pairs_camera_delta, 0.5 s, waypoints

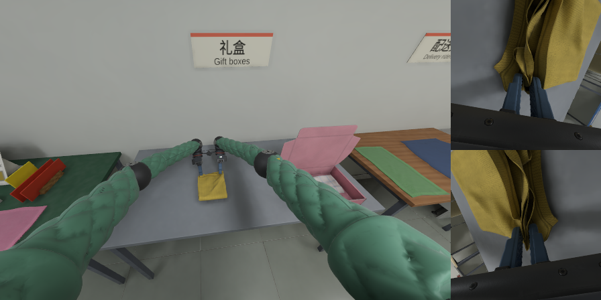R -37 154 1051, 1 100 -3, -11 3 99, 12. L -167 169 1039, 18 98 -2, 11 -4 -99, 14. Base. Camera 818, 0 -78 -63

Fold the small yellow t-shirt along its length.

R: position x=+2 y=+0 z=-5 rotation rx=-0.1 ry=+0.1 rz=+0.0 grip=+1 | L: position x=+1 y=+1 z=-3 rotation rx=-0.1 ry=+0.0 rz=-0.1 grip=-1 | base forward=+0 left=+0 turn_left=+0.0
